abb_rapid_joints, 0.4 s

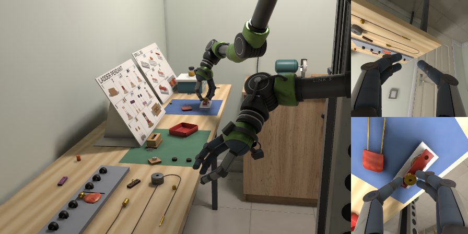R joints 59 28 59 39 -97 76, 411 -640 56, 0 0 -100, -68 -73 0, 26, tips 0 -22 146, 12 20 147, -12 21 147. L joints -11 -54 135 -54 -76 -28, 260 317 143, 68 18 -71, -35 93 -10, 32, tips 0 25 145, 12 -24 147, -12 -24 146. Torso joints 769. Base. Camera 125 1087 542, 23 -92 -32, -97 -23 -5
T_ROB_R: MoveAbsJ [59.0,27.8,58.9,38.5,-97.5,75.6], vmax, fine, tool0;
T_ROB_R: g_MoveTo 25.9;
T_ROB_R: Set_thumb [0.0,-22.1,145.7];
T_ROB_R: Set_index [11.5,20.5,146.6];
T_ROB_R: Set_middle [-11.5,21.4,147.1];
T_ROB_L: MoveAbsJ [-11.1,-53.6,134.6,-53.8,-75.9,-27.5], vmax, fine, tool0;
T_ROB_L: g_MoveTo 31.9;
T_ROB_L: Set_thumb [0.0,25.3,145.4];
T_ROB_L: Set_index [11.5,-23.6,146.6];
T_ROB_L: Set_middle [-11.5,-23.8,146.4];
Set_torso [769.3];
Set_base [0.0,0.0,0.0];

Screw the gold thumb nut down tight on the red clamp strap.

T_ROB_R: MoveAbsJ [59.1,27.3,61.8,38.7,-99.4,77.0], vmax, fine, tool0;
T_ROB_R: g_MoveTo 25.7;
T_ROB_R: Set_thumb [0.0,-22.0,145.9];
T_ROB_R: Set_index [11.5,20.1,146.6];
T_ROB_R: Set_middle [-11.5,21.5,147.0];
T_ROB_L: g_MoveTo 32.5;
T_ROB_L: Set_thumb [0.0,25.2,145.4];
T_ROB_L: Set_index [11.5,-23.9,146.7];
T_ROB_L: Set_middle [-11.5,-24.2,146.3];
